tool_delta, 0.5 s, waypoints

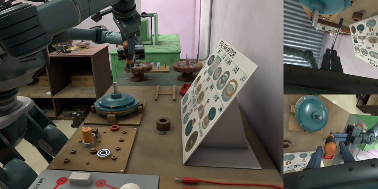R -53 121 787, -1 82 57, -40 -53 75, 46. L -53 204 857, -1 26 -97, 100 0 -1, 5. Base. Camera 386, -2 36 93, 100 5 0

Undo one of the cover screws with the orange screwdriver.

R500500548500500485500 L500500500500500500495 B500500500
